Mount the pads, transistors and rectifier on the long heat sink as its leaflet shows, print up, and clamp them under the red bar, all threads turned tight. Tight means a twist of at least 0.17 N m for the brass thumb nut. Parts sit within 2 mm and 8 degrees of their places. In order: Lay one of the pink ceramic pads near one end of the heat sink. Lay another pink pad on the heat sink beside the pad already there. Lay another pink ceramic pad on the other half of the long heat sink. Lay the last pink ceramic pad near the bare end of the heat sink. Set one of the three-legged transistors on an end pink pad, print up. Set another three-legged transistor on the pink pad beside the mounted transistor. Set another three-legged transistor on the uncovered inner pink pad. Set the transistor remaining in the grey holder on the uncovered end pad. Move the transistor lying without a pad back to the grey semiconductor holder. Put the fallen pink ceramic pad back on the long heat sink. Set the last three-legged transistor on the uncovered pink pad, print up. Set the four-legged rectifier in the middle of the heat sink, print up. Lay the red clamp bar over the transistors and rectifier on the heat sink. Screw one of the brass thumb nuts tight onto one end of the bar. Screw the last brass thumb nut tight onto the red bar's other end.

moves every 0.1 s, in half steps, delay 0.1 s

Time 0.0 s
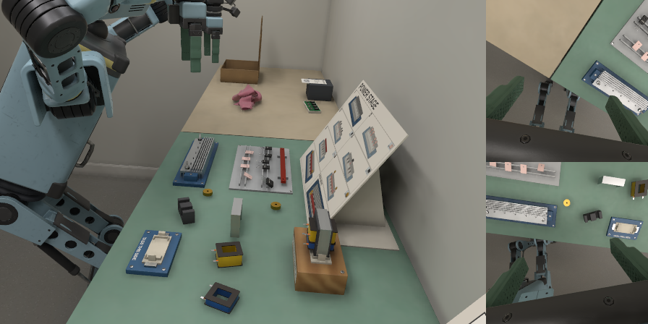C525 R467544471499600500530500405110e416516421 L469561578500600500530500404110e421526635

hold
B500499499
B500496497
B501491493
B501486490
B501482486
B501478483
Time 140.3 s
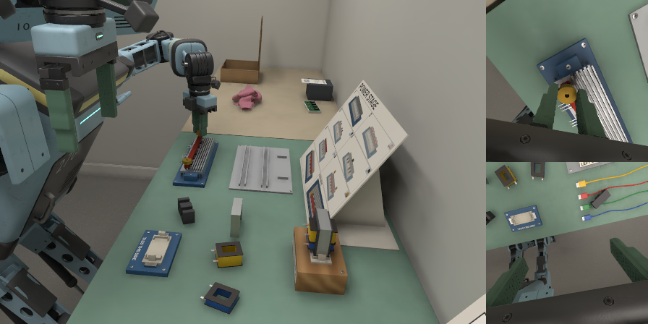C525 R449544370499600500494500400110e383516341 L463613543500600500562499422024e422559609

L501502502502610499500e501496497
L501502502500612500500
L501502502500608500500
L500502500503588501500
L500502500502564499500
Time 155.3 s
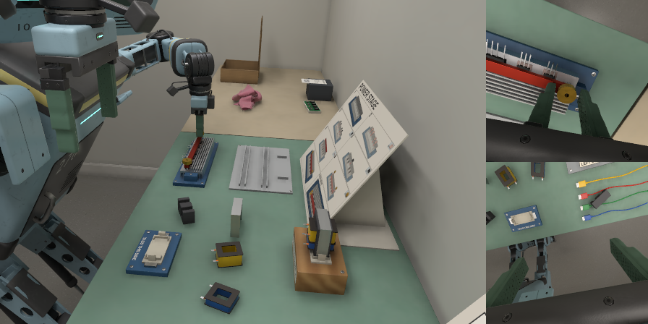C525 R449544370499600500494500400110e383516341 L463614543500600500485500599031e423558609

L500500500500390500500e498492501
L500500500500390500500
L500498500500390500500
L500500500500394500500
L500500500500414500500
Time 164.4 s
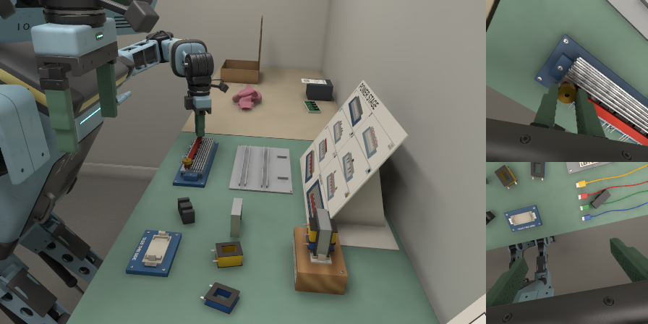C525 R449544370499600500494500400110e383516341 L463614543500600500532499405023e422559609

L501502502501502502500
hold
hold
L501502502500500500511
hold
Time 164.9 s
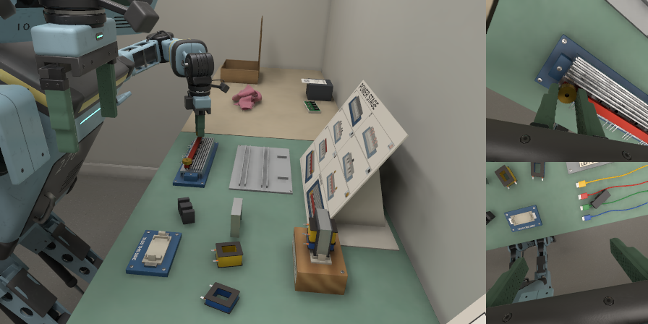C525 R449544370499600500494500400110e383516341 L463614543500600500529500404023e423559609

hold
L500500500
L499498498
L499488498
L500476500
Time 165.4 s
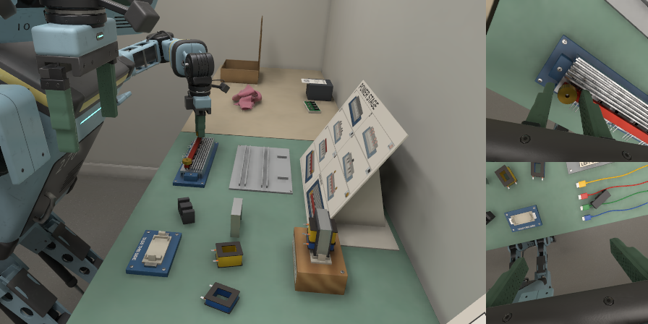C525 R449544370499600500494500400110e383516341 L463614543500600500529500404034e423559609

L500454500
L500432500
L500416500
L497408499
L497412499
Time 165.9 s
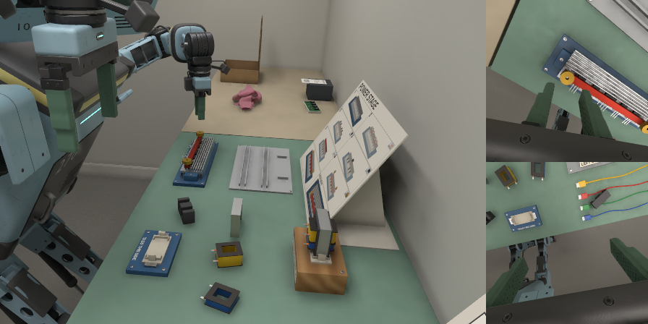C525 R449544370499600500494500400110e383516341 L463597544500600500529500404034e423555609

L500426500
L500448500
L500468500
L500486500
L500496500
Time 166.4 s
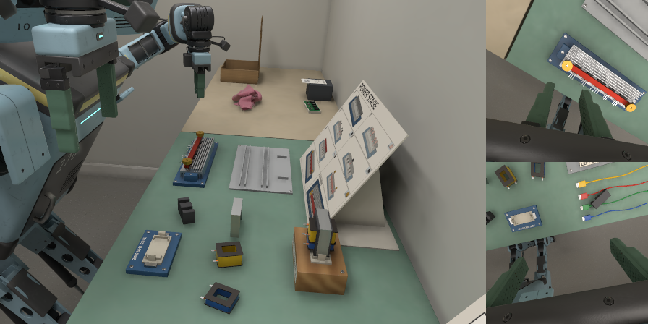C525 R449544370499600500494500400110e383516341 L463582543500600500530500404034e425549607

hold
hold
hold
hold
hold
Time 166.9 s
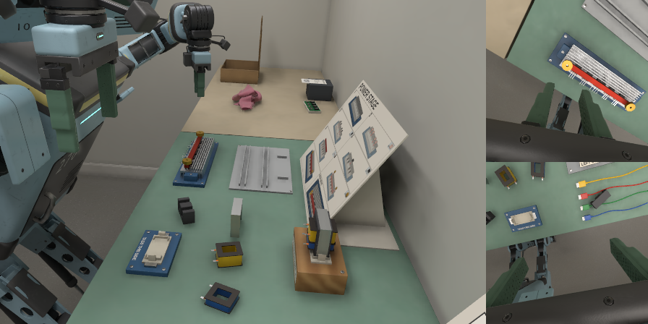C525 R449544370499600500494500400110e383516341 L463581543500600500530500404034e425549607

hold
hold
hold
hold
hold
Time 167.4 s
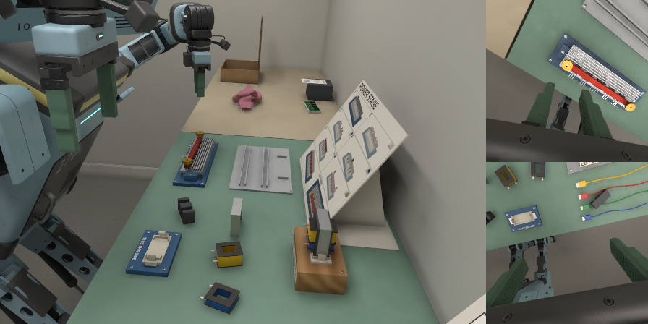C525 R449544370499600500494500400110e383516341 L463581543500600500530500404034e425549607

done
